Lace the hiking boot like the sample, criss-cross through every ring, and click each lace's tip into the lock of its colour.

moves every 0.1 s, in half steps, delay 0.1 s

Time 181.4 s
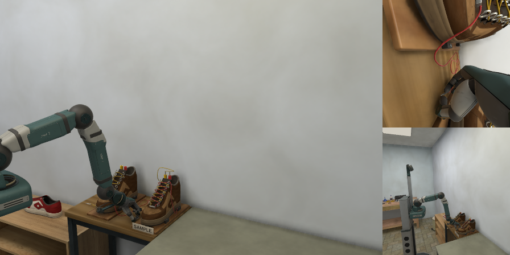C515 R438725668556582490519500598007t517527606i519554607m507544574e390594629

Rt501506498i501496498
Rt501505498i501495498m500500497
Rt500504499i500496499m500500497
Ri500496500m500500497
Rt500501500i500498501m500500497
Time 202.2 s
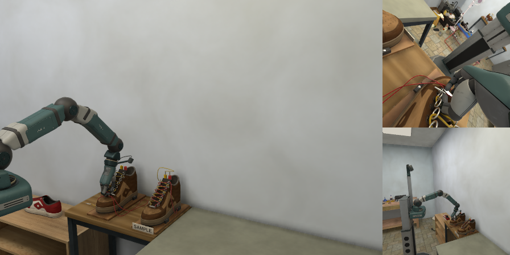C515 R402703687503597523460523411004t518533607i518561608m506544574e372590643

hold
hold
hold
R500486496
R502472490502502499500
R513476481510504493500
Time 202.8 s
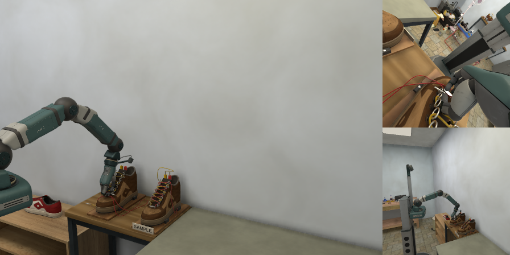C515 R402702687503597523460523411004t518533607i518561608m506544574e371589642

R525490478517508490500
R525508487514506492500
R518524501506502495500
R507530510504500498500
R503526512
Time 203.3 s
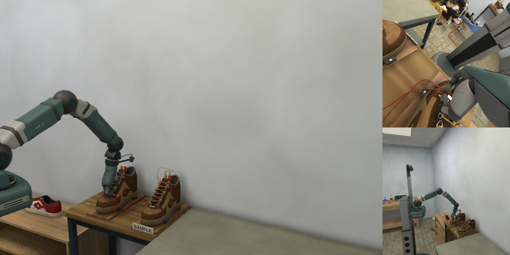C515 R407701684510594533459534415004t518533607i518561608m506544574e373582638

R501516506
R499506503500500500500
hold
Rt499500499
Ri500501500
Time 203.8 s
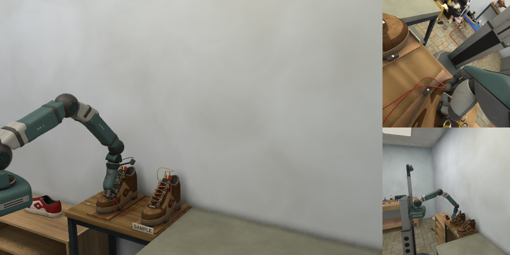C515 R407704685510594533459534416004t518533607i518560608m506544574e374585639

hold
Rt499500500
Ri500501501
hold
hold
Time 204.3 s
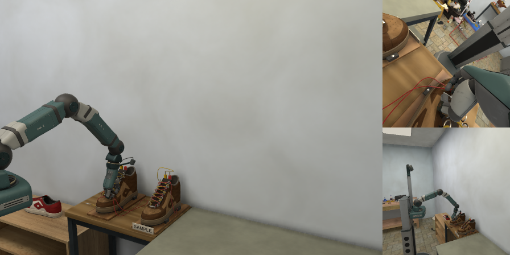C515 R407704685510594533459534416004t518533606i518560607m506544574e374585639

hold
hold
Rt498499500i499501501
hold
hold
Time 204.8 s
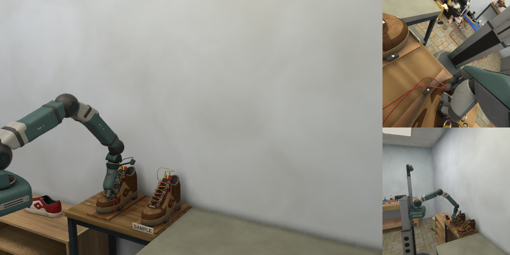C515 R407704685510594533459534416004t518533606i518561607m506544574e374585639

Rt499500501
Ri499501502
hold
hold
hold
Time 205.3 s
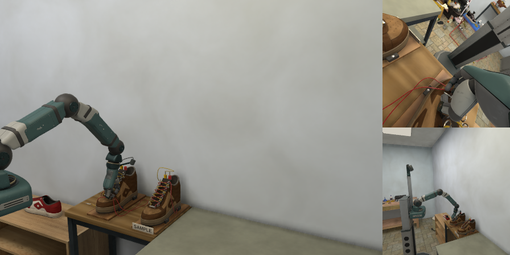C515 R408704685510594533459534416004t517533607i518561608m506544574e374585639

hold
hold
Rt500504500i501495500
Ri501494500
hold
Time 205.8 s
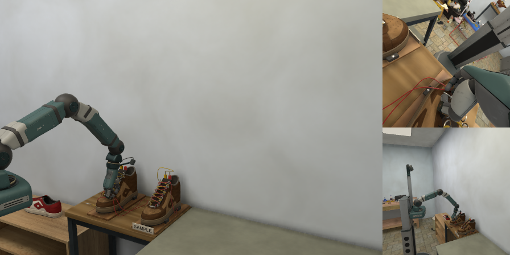C515 R408704685510594533459534416003t517534607i518560608m506544574e374585639

Rt500503500i501495500
Ri501495499
Ri500495499
Rt499504499i500495498
Rt499502498i500498499
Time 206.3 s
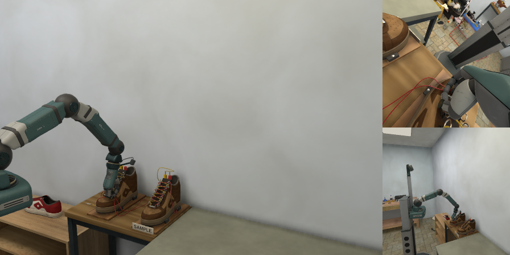C515 R408704685510594533459534416000t518537607i519552608m506544574e374586639

Rt500505497i501496497m500500497
hold
Rm500500497
Rm500500497
Rm500500497
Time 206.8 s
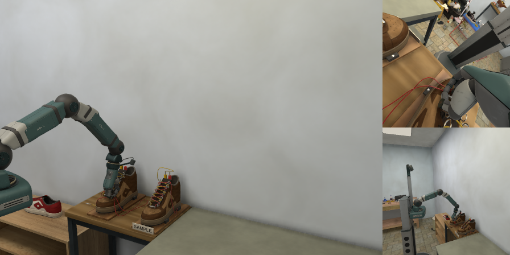C515 R407704685510594533459534416000t519538606i519552608m506544571e374586639

Rm500500497
hold
Rm500500497
hold
R511498495500504500500
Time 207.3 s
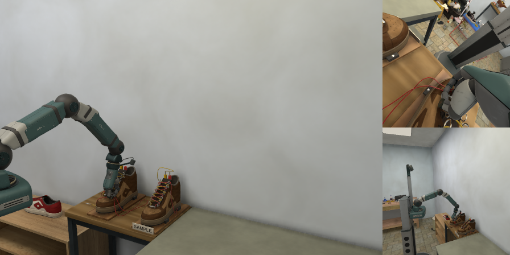C515 R407704685510594533459534416000t519538606i519552608m506544567e374586639

R527494486500506500500m500501498
R538478483509502496500t500503499i501497498m500501499
R543458483520492491500t499502499m500500501
R537432490532478483500
R530414498540466473500i500497498m500499502
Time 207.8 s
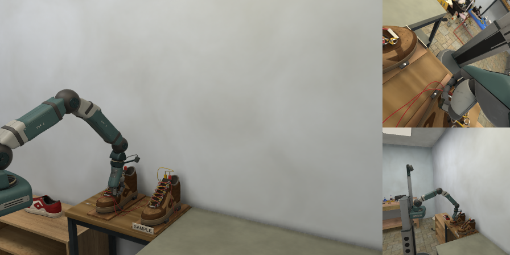C515 R416698682514589543462545419000t518538606i520552608m506544565e376580635

R527406501543460465500t500502499m500500502
R527404501541456460500
R528404503538456457500
R526404504531460453500
R525398506528462450500
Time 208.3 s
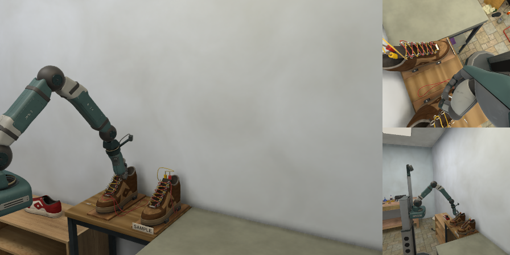C515 R423671684516561578514576437000t518538606i519552608m506544568e368555618

R523386507526464446500
R515374509521470449500
R507368510517474455500
R503364512515478456500
R501364513513480457500
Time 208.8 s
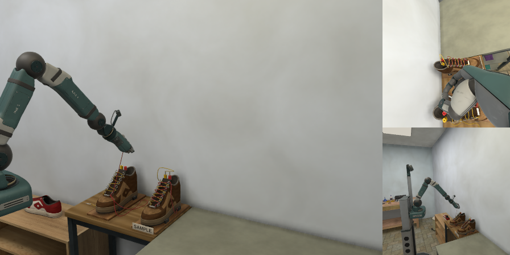C515 R427638687513537592563569464000t518538606i519552608m506544568e357542603

R501364513512482457500
R501362513511484456500
R501364513511484456500t500503499
R500364515511486456500i501496498
R500362515511488456500m500500499
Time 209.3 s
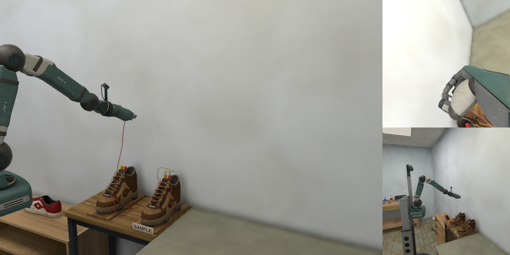C515 R428600690510523597590539482000t518538606i519552608m506544568e345535590

R499362512509490456500t500504498i501495497m500500498
R500362509509494465500
R501362506508496474500m500500498
R500362504506498484500
R499360503506500493500
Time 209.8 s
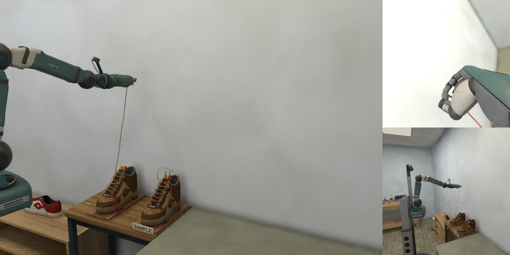C515 R428562693509513599599509490000t518538606i519552608m507544565e337532582

R500360500505500496500
R500362500505500496500
R500362500505500498500
R500360500505500498500
R500360500505500496500
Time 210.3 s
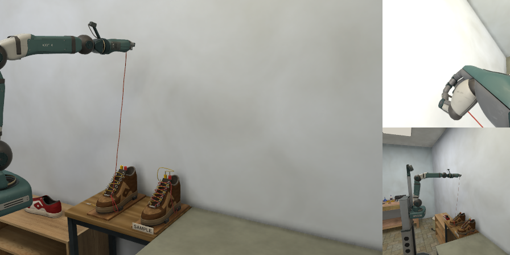C515 R427524693509509599599506490000t518538606i519552608m507544565e334532579

R502362499505500496500
R502380499
R502400499
R500418500
R500428500
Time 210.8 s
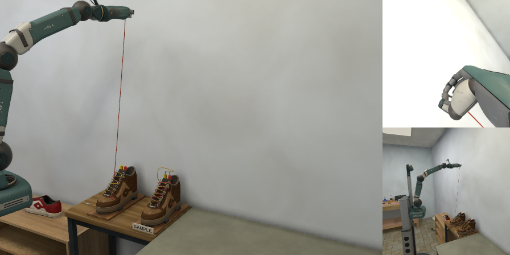C515 R427492693510507599599505490000t518538606i519552608m507544565e340533585

R500454500
hold
R499498498501500497500t500503498i500496497
R499500498t500502499i500497498
R500498500502500499500m500500502
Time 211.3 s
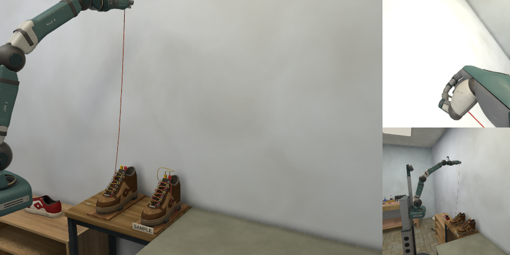C515 R427484693510506599599504490000t518538606i519552608m507544565e345535590

hold
Rm500500502
hold
hold
hold
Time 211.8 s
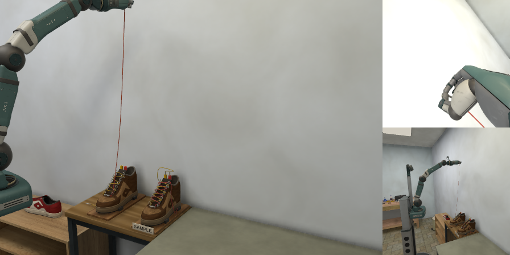C515 R427484693510506599599504490000t518538606i519552608m507544567e345535590

R501510502
R505558506498500501500
R508612512
R509638516499500503500
R508642518497500503500
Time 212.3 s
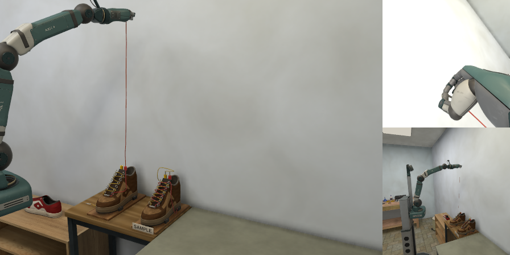C515 R428500695509506599599504490000t518538606i519552608m507544567e341533586

R510642517m500500501
R510642517496500502500t501503499i501496498
R509640516495500502500t501504498m500500499
R509640516495500502500i501496497
R508642512492498501500m500500498
